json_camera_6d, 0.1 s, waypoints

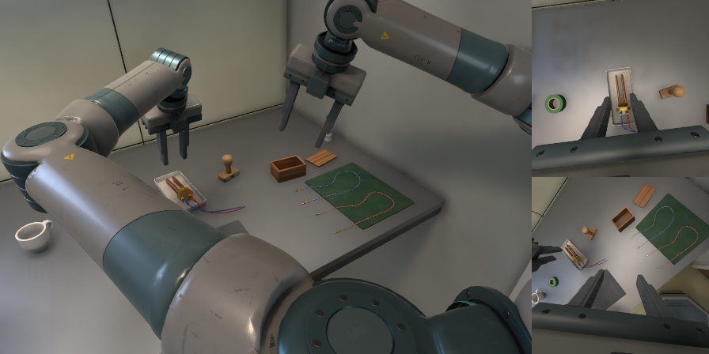R 73 -92 723, -20 61 77, 90 43 -10, 70. L -237 -54 919, -16 64 75, 82 -34 47, 41. Camera 609, -2 -82 -57
{"right": {"position": [0.073, -0.092, 0.723], "rotation": [0.390, -0.669, 0.633, 0.898, 0.428, -0.101], "gripper": 0.070}, "left": {"position": [-0.237, -0.054, 0.919], "rotation": [-0.555, -0.688, 0.467, 0.815, -0.340, 0.469], "gripper": 0.041}}

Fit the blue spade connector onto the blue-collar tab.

{"done": true}
